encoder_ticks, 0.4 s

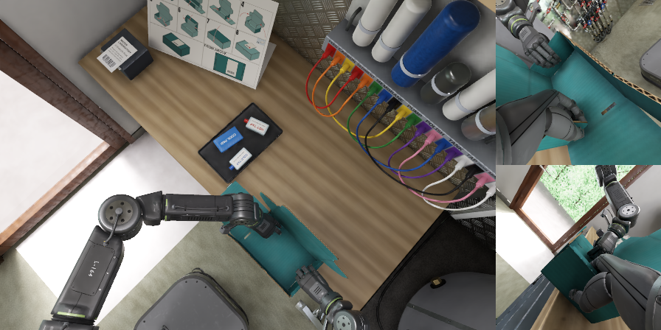R joints 57 38 -72 81 107 -52 -70, 524 -84 26, 10 19 -98, -3 98 19, 3, tips 14 33 102, 17 48 104, 5 48 103, -10 49 101, -24 50 92. L joints 71 36 -90 80 91 -52 -49, 549 119 14, 12 19 -97, -8 98 19, 0, tips 5 -32 104, 19 -41 100, 4 -42 97, -8 -103 98, -24 -88 86. Torso joints 707. Base. Camera 492 119 1059, 16 15 -98, 70 -72 0
2693,2482,1224,2970,3266,1455,1253,3,14,33,102,17,48,104,5,48,103,-10,49,101,-24,50,92,2854,2453,1021,2958,3086,1451,1489,0,5,-32,104,19,-41,100,4,-42,97,-8,-103,98,-24,-88,86,707,0,0,2048

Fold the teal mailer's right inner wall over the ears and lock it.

2703,2478,1214,2969,3253,1455,1267,0,19,69,78,17,27,94,4,38,99,-10,46,100,-23,46,91,2854,2452,1023,2953,3087,1451,1485,0,2,-70,80,16,-30,94,4,-33,92,-1,-94,101,-24,-88,86,704,0,0,2048
